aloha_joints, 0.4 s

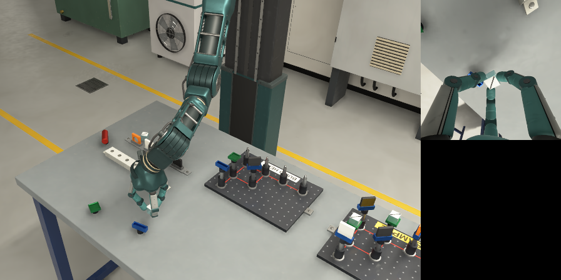R joints -24 30 58 -40 -85 -93, 538 125 916, 0 0 -100, -49 87 0, 25, tips 0 -20 153, 18 10 152, -19 11 152. Torso joints 832. Base. Camera 1097 783 1768, -63 -51 -59, -64 77 2
[-0.416, 0.528, 1.013, -0.695, -1.488, -1.625, 0.17, 0.000, -0.020, 0.153, 0.018, 0.010, 0.152, -0.019, 0.011, 0.152, 0.832, 0.000, 0.000, 0.000]

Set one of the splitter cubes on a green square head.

[-0.461, 0.323, 1.425, -0.655, -1.503, -1.938, 0.07, 0.000, -0.014, 0.149, 0.011, 0.006, 0.149, -0.011, 0.006, 0.148, 0.832, 0.000, 0.000, 0.000]
